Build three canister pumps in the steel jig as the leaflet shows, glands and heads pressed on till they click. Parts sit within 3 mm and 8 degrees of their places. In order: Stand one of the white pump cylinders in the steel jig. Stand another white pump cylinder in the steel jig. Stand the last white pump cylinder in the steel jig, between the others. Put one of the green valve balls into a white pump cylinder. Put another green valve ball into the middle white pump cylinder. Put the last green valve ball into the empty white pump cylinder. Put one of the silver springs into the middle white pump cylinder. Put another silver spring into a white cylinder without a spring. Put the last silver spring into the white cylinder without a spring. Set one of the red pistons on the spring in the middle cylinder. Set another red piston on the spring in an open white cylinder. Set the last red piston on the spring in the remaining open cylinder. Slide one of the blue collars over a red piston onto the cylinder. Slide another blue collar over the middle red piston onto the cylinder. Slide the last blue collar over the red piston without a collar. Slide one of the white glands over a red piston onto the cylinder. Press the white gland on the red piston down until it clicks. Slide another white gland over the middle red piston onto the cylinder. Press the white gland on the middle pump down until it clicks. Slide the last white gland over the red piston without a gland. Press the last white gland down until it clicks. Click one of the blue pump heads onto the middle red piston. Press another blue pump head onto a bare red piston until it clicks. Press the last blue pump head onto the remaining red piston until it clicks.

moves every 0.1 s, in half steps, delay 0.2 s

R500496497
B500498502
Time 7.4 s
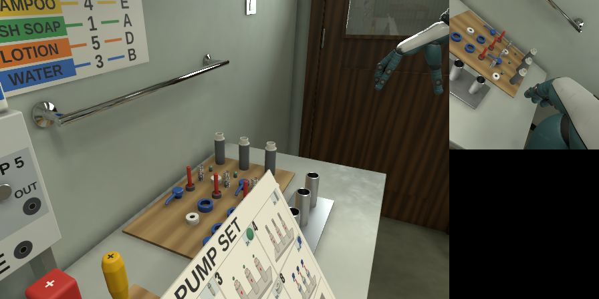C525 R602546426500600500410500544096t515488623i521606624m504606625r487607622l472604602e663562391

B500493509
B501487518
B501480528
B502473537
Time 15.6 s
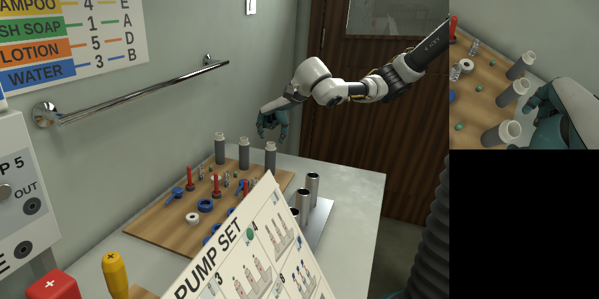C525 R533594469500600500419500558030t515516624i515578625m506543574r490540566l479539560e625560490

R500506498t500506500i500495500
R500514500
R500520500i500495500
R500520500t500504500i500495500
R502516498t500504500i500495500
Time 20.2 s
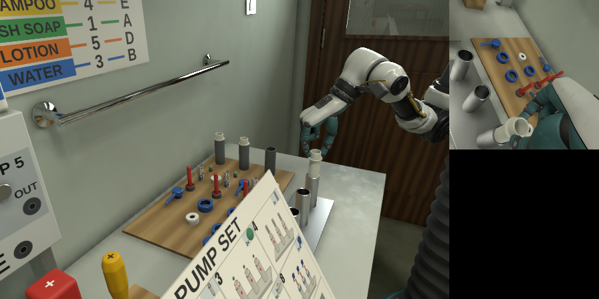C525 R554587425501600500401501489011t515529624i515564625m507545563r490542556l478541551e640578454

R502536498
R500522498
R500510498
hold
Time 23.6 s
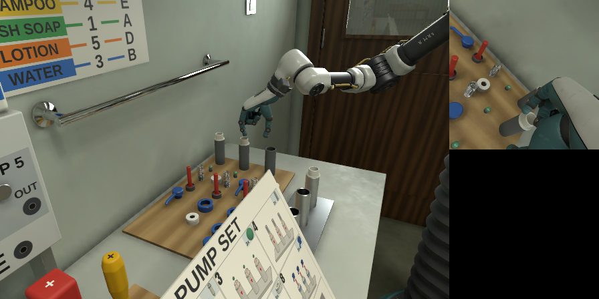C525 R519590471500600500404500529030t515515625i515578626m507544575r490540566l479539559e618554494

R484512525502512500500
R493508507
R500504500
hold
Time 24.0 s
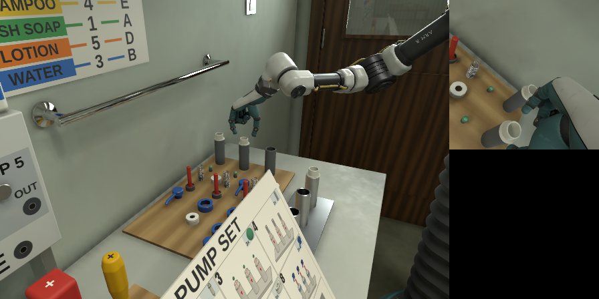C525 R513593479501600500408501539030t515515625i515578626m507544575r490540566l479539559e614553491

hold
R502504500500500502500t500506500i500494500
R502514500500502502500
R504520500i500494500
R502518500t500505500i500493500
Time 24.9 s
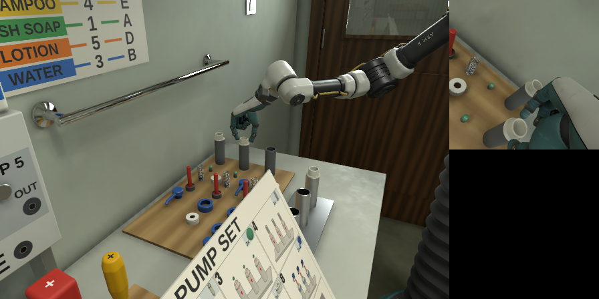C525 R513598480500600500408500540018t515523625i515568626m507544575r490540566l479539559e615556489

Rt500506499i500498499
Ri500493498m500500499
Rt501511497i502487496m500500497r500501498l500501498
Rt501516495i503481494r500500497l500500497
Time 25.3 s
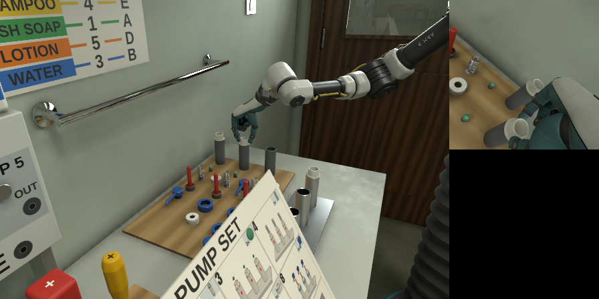C525 R513599480499600500408499540012t515526625i515564626m507544575r490540566l479539559e615556488

Rt501517495i503481494m500500497l501500497
R502490498500496500500t501518495i503481494m500500497r500500497l501500497
R502476498500490500500m500500497r500500497
R502454500500482500500i503481493m500500497l500500498
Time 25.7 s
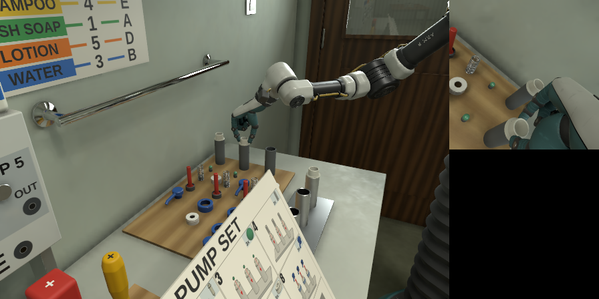C525 R513599480499600500408499540011t515528624i515563626m507544572r490540563l479539557e615556488

R502430500500478500500m500500497r500500497l500500498
R502408500500474500500
R502394500498474500500m500500497r500501497l500501498
R506396484498474498500
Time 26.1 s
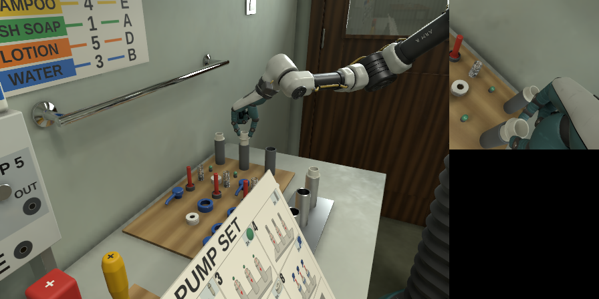C525 R513592480499600500405499530011t515527625i515562626m507544568r490540560l479539554e615550495

R510414455500474498500i503482494m500500497
R517442423500474498500r500501498l500501499
R522466402500474500500
R525484390498474500500t502518495m500501498l500501499
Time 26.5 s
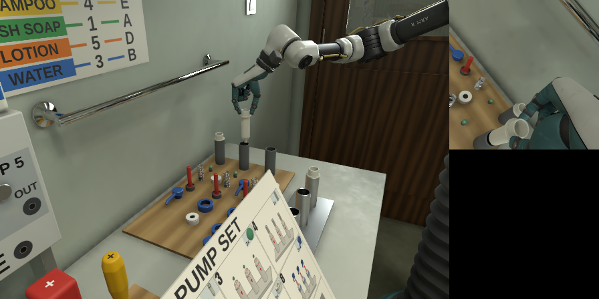C525 R514574477500600500401500513011t515527625i515562626m507544565r490541558l479540552e612533507

R525492386498474500500r499501499l500501499
R525492388500474500500
R525494386500472500500
R527494384500472500500
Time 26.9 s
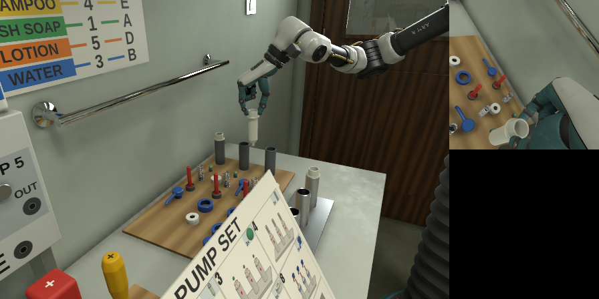C525 R518569457500600500400500495011t515527625i515562626m507545563r490542556l478541551e610546496

R527496386500474500500
R527498386500474500500
R527498388500474500500
R527500386500474500500
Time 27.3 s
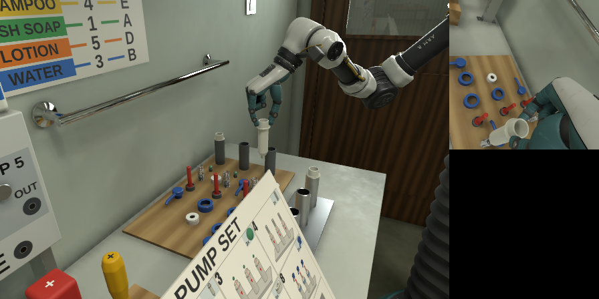C525 R523569434500600500403500477011t515527625i515562626m507545562r490542556l478542551e608561472

R527502388500474500500
R527504390500474500500
R527506388500474500500
R526506398500476500500
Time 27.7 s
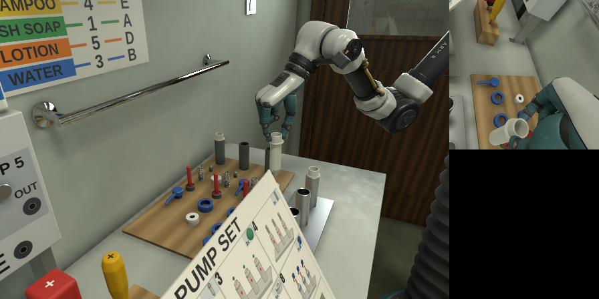C525 R528569412500600500408500460011t515527625i515562626m507545562r490542556l478542551e610568445

R523510412500478500500
R516510437500482500500
R509510465500488502500
R506506484500492502500
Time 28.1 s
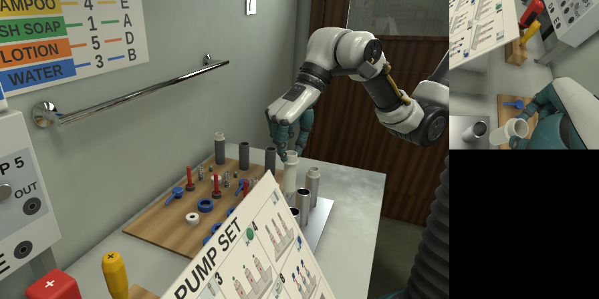C525 R532571392500600500416500445011t515527625i515562626m507545562r490542556l478542551e614568424

R505502494
hold
hold
hold
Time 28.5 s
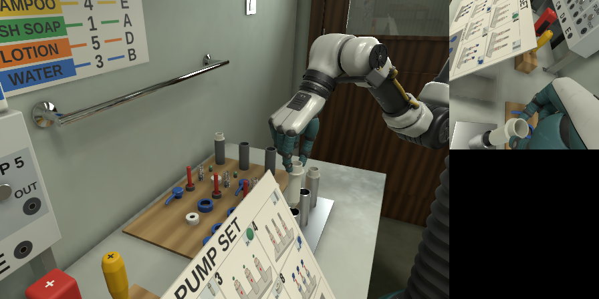C525 R533573388500600500420500440011t515527625i515562626m507545562r490542556l478542551e616567421

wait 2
R504496500
hold
R504498500
hold
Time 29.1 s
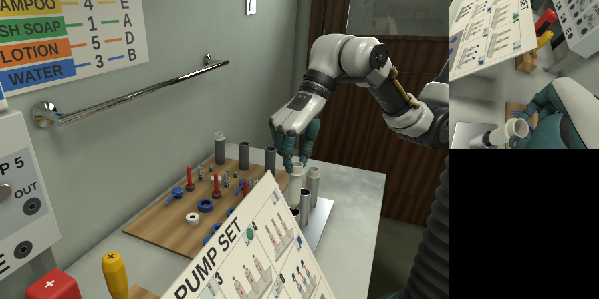C525 R533573387500600500420500440011t515527625i515562626m507545562r490542556l478542551e616568421

hold
hold
R502504496
R501512494
R501526494
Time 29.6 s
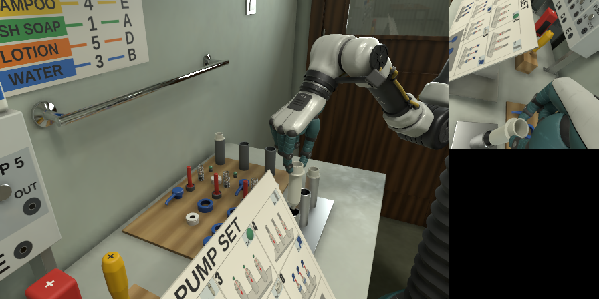C525 R534574388500600500420500440011t515527625i515562626m507545562r490542556l478542551e616568421

R502536498
R504552500
R502560500
R504564500
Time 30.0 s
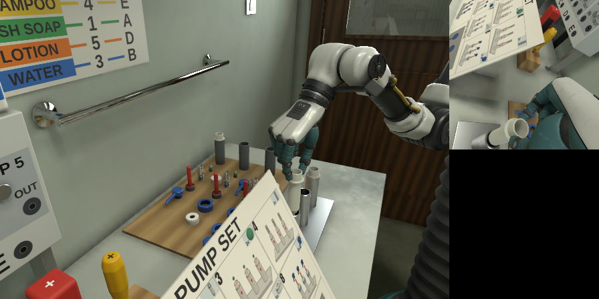C525 R533579387500600500420500440011t515527625i515562626m507545562r490542556l478542551e618569422

R504558500
R504548498
R502536498
R502520498
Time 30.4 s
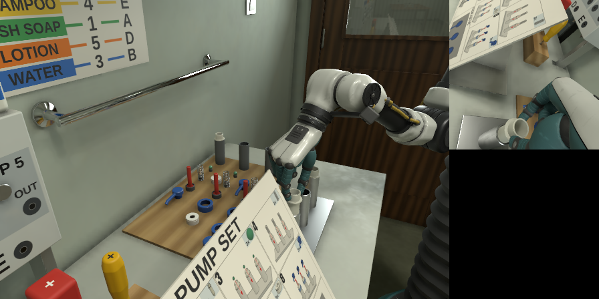C525 R534591387500600500420500440011t515527625i515562626m507545562r490542556l478542551e622572424

R502508500
hold
hold
hold
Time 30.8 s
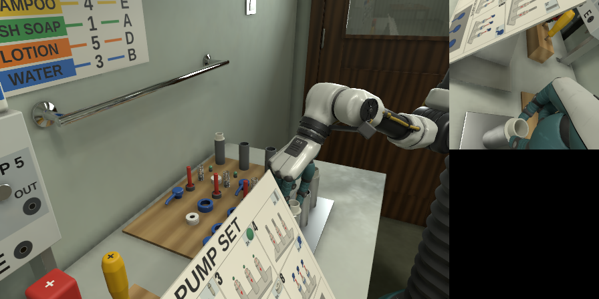C525 R533597387500600500420500440011t515527625i515562626m507545562r490542556l478542551e624572425

Rt501510498i502491498
Rt500501500i500499500
Rt500498500i500502500
Rt500496500i499504500
Rt500490499i500512499m500500502r500499502l500499501
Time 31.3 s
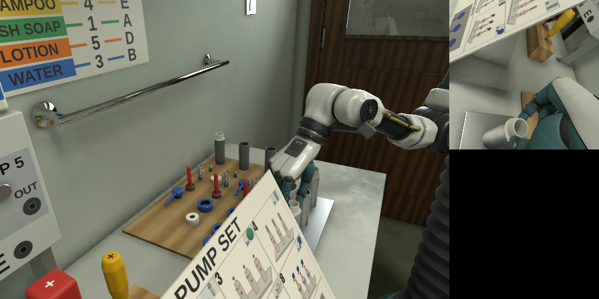C525 R533597387500600500420500440013t515526625i515563626m507545562r490542556l478542551e624572425

Rt500487499i500515499m500499507r500498506l501497503
Rt500492500i500511499m499499506r500499505l500499504
Rt500498500m499500506l501499503
Ri500501500m499500506r500500502l501500506
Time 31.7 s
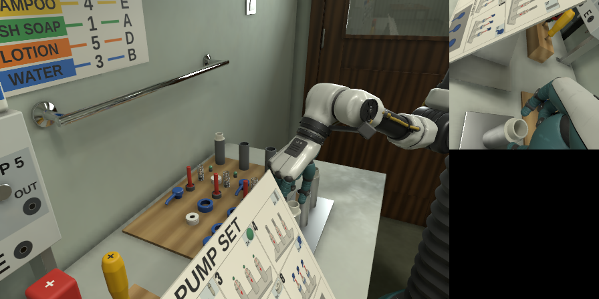C525 R533597387500600500420500440030t515516624i515576625m507544566r490540559l478540553e624572425

Ri500499500r500500502
R500496504500504500500r500500502
R496496516500512500500r500500502
R488494537500520500500m500500501r500500502
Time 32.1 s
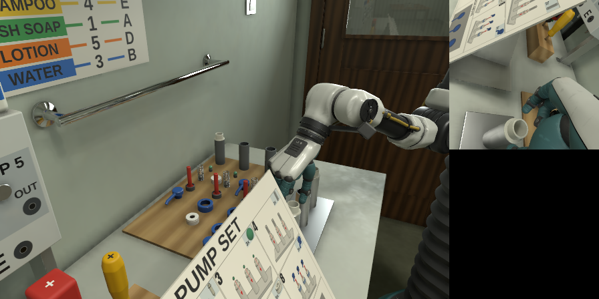C525 R533597387500600500420500440030t515516624i515578625m506544573r490541563l479539559e624572425

R480492558500526500500r500500502
R470490582502530500500r500500502
R465490595502532500500
R462488603500532500500
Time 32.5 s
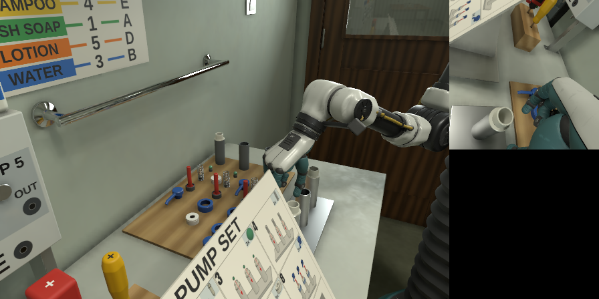C525 R530596395500600500412500452030t515516624i515578625m506544574r490541565l479539559e623573429

R460488607500532500500
R462488607500530500500
R462490605500530500500
R462490605502530500500
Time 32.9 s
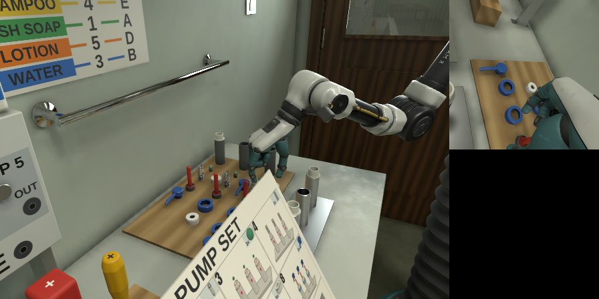C525 R522595416500600500404500472030t515516624i515578625m506544574r490541566l479540559e618572445

R460490605502532500500
R460488605500532500500
R462488605500532502500
R462490607502530502500
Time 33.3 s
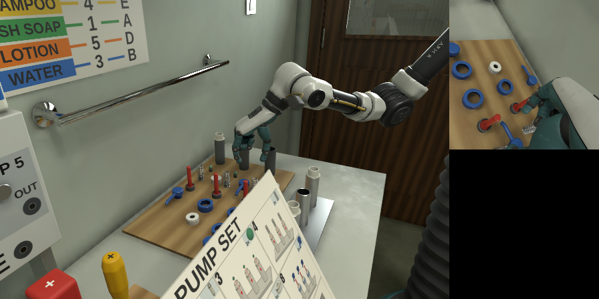C525 R514593437501600500400501493030t515516624i515578625m506544574r490541566l479540559e612568460

R462492607502530500500
R460492605500530500500
R460492603500530500500
R462494605502532502500
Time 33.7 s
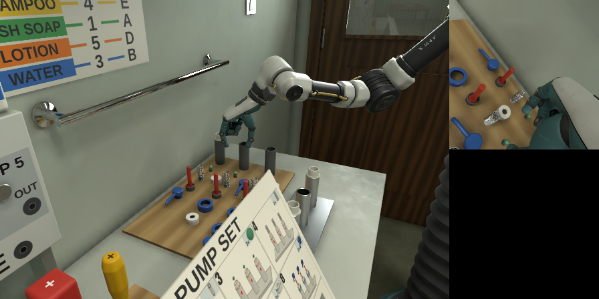C525 R506592458501600500401501514030t515516624i515578625m506544574r490541566l479540559e608561472

R460496607502532502500
R465500597502530500500
R470502582502526500500
R481504556502520502500
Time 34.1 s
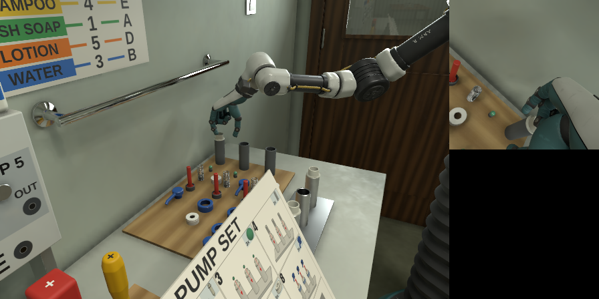C525 R497592479501600500406501535030t515516624i515578625m506544574r490541566l479540559e602554476

R491506533502514502500
R499504514502508500500
R502500504500504500500
hold
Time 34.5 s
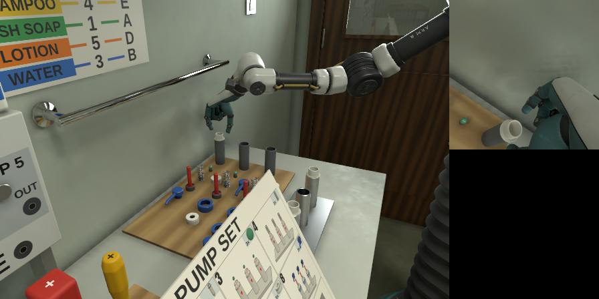C525 R493594490500600500411501546030t515516624i515578625m506544574r490541566l479540559e597550475

R502496498
hold
Rt500505500i500495500
R502504498502500502500
R502512498
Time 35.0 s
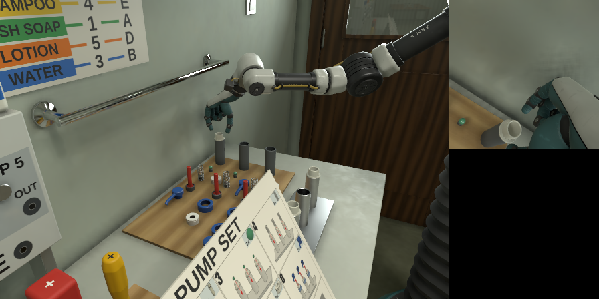C525 R493594490501600500412501547030t515516624i515578625m506544574r490541566l479540559e596549474

R502518498t500504500i500496500
R502516500i500496500
R502512500t500503500i500496500
R504506500t500504500i500496500
